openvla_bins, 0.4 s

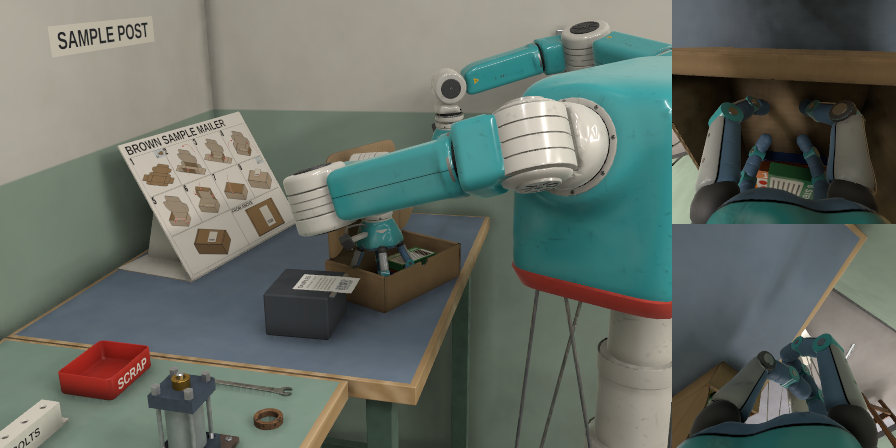R 254 -89 1683, 9 94 33, 82 12 -55, 0, tips 0 23 85, 4 0 110, 0 7 110, -96 0 108. L 90 112 1424, 12 97 23, -99 13 -1, 47, tips 0 31 123, 29 0 123, 0 -30 123, -31 0 123. Base. Camera 554, -4 -95 -30

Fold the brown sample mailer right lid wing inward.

95 137 112 126 115 125 0 128 128 128 128 128 128 128 128 128 128 128 128 128 128 128 127 128 127 64 128 114 125 118 128 125 128 139 125 146 128 123 128 128 128
